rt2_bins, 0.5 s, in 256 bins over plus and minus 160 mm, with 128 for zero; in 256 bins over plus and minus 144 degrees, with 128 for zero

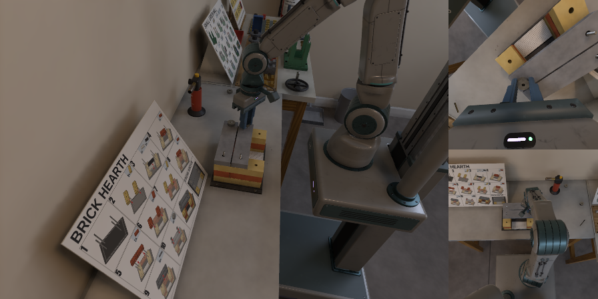R 416 6 122, 0 -1 -100, 54 84 -1, 23. Base. Camera 397 753 683, 8 -73 -68, -98 -17 6

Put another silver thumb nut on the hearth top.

0 128 128 128 128 128 112 225 128 128 128
